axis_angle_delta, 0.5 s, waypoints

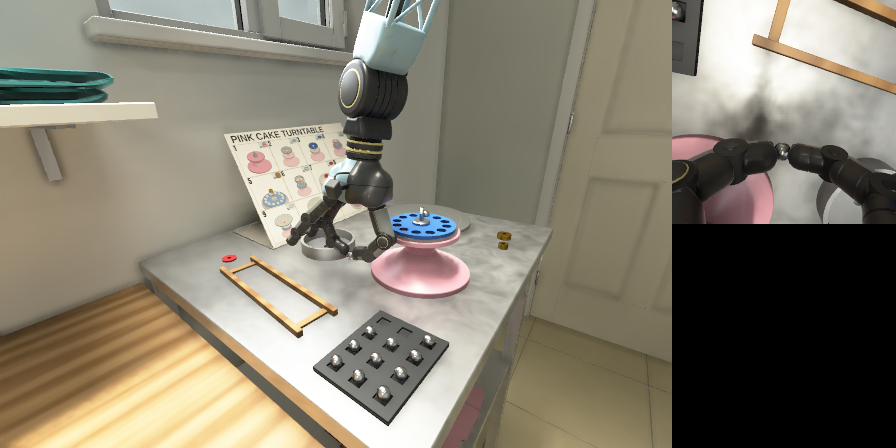R 698 127 60, 8 13 -99, 95 30 12, 8, tips 0 -18 158, 30 113 167, 0 14 160, -30 112 167. Base. Camera 311 463 315, 73 -58 -35, -63 -77 -4

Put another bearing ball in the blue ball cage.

position: -1.3 -8.2 8.4; rotation: -0.30 0.43 -0.85 14.8; gripper: 0.0; thumb: 0.0 0.2 -0.1; index: 0.0 -0.2 0.1; middle: 0.0 -0.3 -0.1; ring: 0.0 -0.1 0.1
